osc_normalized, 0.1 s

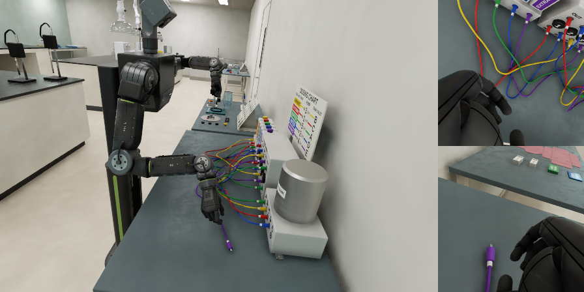R 432 -440 72, 46 0 -89, -9 -100 -4, 11, tips 15 23 90, 14 56 92, 5 37 62, -9 34 55, -18 32 50. L 327 245 366, -26 -91 -32, -43 -18 88, 11, tips 14 -23 91, 14 -56 92, 6 -37 62, -9 -33 55, -18 -33 50. Base. Camera 407 -1061 628, -2 91 -41, 99 6 9

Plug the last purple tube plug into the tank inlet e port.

[0.006, -0.001, -0.013, -0.008, 0.002, -0.105, 0.72, 0.000, 0.000, 0.000, 0.000, 0.000, 0.000, 0.000, 0.000, 0.000, 0.000, 0.000, 0.000, 0.000, 0.000, 0.000, 0.000, 0.004, -0.001, 0.000, 0.000, 0.000, 0.71, 0.000, 0.000, 0.000, 0.000, 0.000, 0.000, 0.000, 0.000, 0.000, 0.000, 0.000, 0.000, 0.000, 0.000, 0.000, 0.000, 0.000, 0.000]
